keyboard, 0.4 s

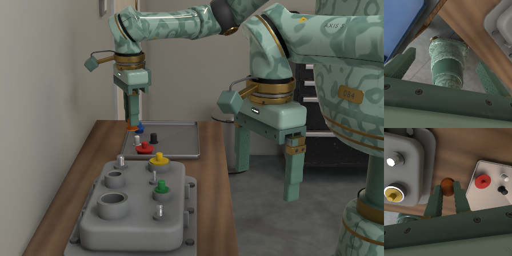R -134 391 1200, 1 100 1, -41 0 91, 20. L 113 335 754, 0 100 0, -49 0 87, 110. Base. Camera 525, 0 33 95, 100 -1 0

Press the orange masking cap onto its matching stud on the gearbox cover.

R> a11 r5 s87 x20
